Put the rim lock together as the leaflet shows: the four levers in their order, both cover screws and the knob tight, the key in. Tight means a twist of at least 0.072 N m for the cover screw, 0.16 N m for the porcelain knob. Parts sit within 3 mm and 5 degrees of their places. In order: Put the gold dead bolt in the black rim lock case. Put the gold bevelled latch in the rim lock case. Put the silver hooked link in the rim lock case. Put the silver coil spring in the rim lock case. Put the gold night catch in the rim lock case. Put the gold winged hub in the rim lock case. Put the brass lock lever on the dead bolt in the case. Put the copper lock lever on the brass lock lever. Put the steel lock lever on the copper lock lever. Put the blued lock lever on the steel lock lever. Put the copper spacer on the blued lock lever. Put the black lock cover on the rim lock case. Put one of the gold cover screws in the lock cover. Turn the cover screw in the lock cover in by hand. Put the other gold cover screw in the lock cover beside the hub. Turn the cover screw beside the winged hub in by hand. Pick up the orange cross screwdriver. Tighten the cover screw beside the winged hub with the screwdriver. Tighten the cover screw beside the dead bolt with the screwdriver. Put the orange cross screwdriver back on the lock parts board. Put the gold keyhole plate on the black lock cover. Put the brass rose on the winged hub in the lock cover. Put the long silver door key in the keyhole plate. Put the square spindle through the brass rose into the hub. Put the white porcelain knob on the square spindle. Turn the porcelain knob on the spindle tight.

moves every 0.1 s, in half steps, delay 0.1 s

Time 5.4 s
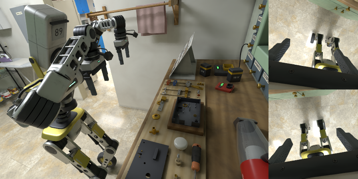C531 R453566379500600500475500403110e430544319 L475566456500600500475500403110e430521511

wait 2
L502498501499502498500
L507496504498502494500
L511494507497504488500
L515492510495506485500
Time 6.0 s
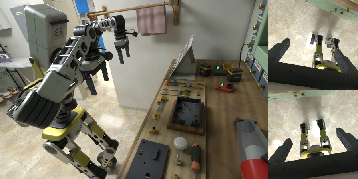C531 R453566379500600500475500403110e430544319 L477566456503600499474500404110e430521512

L520490513494508481500e481510520
L524486516495512476500e477510521
L526480517494514473500e477516528
L531476520492514467500e476522530
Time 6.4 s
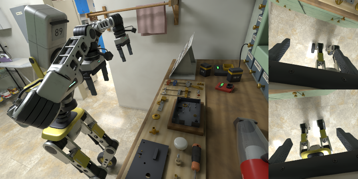C531 R453566379500600500475500403110e430544319 L481563459519598494466501406110e426524516

L535472521495516462500e474528533
L535466521496520457500e475532535
L535460521497522455500e473536537
L535452521498522451500e475542537
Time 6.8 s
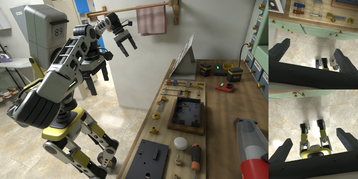C531 R453566379500600500475500403110e430544319 L489556464545588485455508411110e421530524

L535446519499522448500e479548533
L532440516500522444500e481552533
L529438512499520442500e486556531
L528438508497518442500e492560528
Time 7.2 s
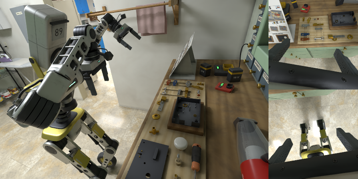C531 R453566379500600500475500403110e430544319 L496544468573563474448528420110e416540531

L526442503496516445500e497560524
L522448496491514448500e506562519
L519458486486514454500e508556514
L518468478484514459500e510552512
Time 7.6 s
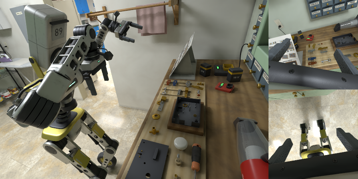C531 R453566379500600500475500403110e430544319 L501532468588528462453544424110e415553537

L515470475482516461500e514546506
L512468471485518463500e518544505
L506460471491518457500e520538503
L503452474499518448500e517530501
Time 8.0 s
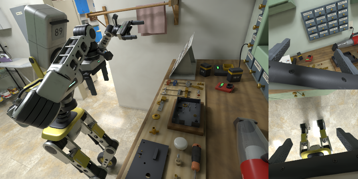C531 R453566379500600500475500403110e430544319 L504525462586497450457549424110e418563538

L493442477509516439500e518522499
L483442478517512430500e516516499
L474448476525510424500e516514497
L464462471533510421500
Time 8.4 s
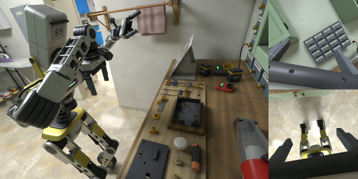C531 R453566379500600500475500403110e430544319 L502513457570463439479571433110e422568538

L456478463539510420500
L445498450543512418500e525512493
Re499496498 L438520439545516420500e528504490
Re498498499 L431538431547522421500e534500488
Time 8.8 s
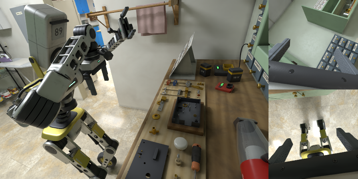C531 R453566379500600500475500403110e430543319 L491510447536451420525587458110e427571537

Re498502501 L426552426548528423500e539494484
L423568423552532424500e542486479
L422578427553534426500e544482479
L434582440550532435500e543474475
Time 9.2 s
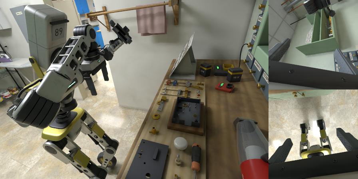C531 R453566379500600500475500403110e430543319 L476522432495474403565573478110e434570533

L445586456549532441500e535466477
L455590469552530445500e532462476
L468592484553528447500e528460475
L481588499552528451500e522458477
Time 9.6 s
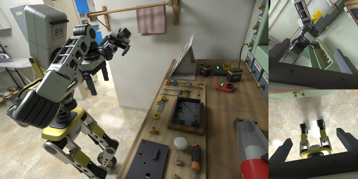C531 R453566379500600500475500403110e430543319 L464541423471519406587545482110e442563528

L491582513553526455500e516452476
L503576524554522459500e510452478
L513566536553518461500e506454479
L518554545550516464500e501454481
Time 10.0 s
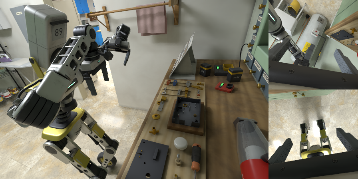C531 R453566379500600500475500403110e430543319 L464559427469564429595521478110e446554523

L521542550549512469500e497456482
L524530553548510473500e495458483
L527520555545508476500e493460483
L524512553542506479500e492464486
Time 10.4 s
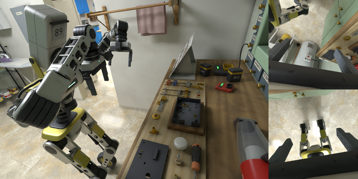C531 R453566379500600500475500403110e430543319 L468567437480588456596509475110e445544520

L522506552537502483500e490468488
L519500549533500484500e489472491
L515496544530500487500e491476490
L513494536524500491500e491480492
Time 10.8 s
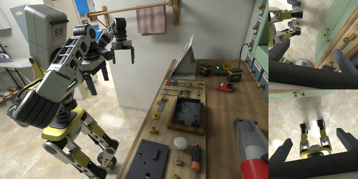C531 R453566379500600500475500403110e430543319 L473568449494599486597502474110e443537517

L510492528519500492500e492484494
L507494523515500494500e494488495
L505496515509500495500e495492497
L502498508506500498500
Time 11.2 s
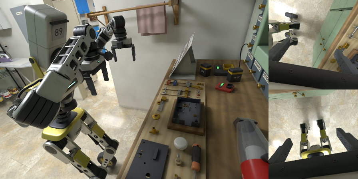C531 R453566379500600500475500403110e430543319 L475566455500600499597500475110e442534516

hold
hold
hold
B500500502
B500500512
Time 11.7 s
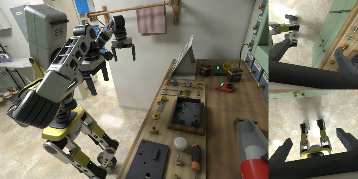C531 R453566379500600500475500403110e430543319 L475566456500600500597500475110e441533515

B500500528
R501500502 L499500502 B500500544
B500500556
R500500502 B500500564
